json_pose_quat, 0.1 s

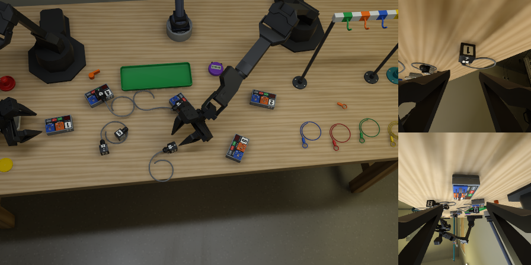R 350 -539 78, -17 77 -61, -98 -21 0, 66. L 474 -89 68, 28 -71 -64, 93 38 -1, 44. Camera 1023 -213 1412, -38 14 -92, 19 98 7
{"right": {"position": [0.350, -0.539, 0.078], "rotation": [0.277, -0.699, 0.563, 0.344], "gripper": 0.066}, "left": {"position": [0.474, -0.089, 0.068], "rotation": [0.350, 0.505, 0.752, -0.239], "gripper": 0.044}}

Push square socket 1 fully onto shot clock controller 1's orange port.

{"right": {"position": [0.350, -0.539, 0.076], "rotation": [0.277, -0.699, 0.564, 0.343]}, "left": {"position": [0.475, -0.091, 0.067], "rotation": [0.349, 0.509, 0.749, -0.241]}}
